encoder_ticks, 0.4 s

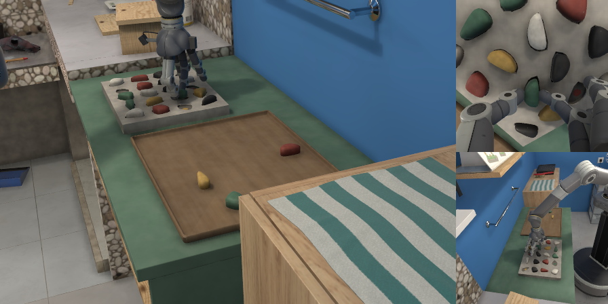R joints -5 61 -27 84 21 51 -56, 670 -139 56, 0 0 -100, 99 11 0, 21, tips 0 -24 175, 30 95 177, 0 20 178, -30 108 171. Torso joints 888. Base. Camera -622 -1006 628, 78 44 -45, 46 -88 -5
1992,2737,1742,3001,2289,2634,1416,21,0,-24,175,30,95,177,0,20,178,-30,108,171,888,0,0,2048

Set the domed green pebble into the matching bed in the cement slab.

1991,2741,1746,3003,2294,2622,1416,28,0,-28,175,30,94,177,0,24,178,-30,108,170,888,0,0,2048
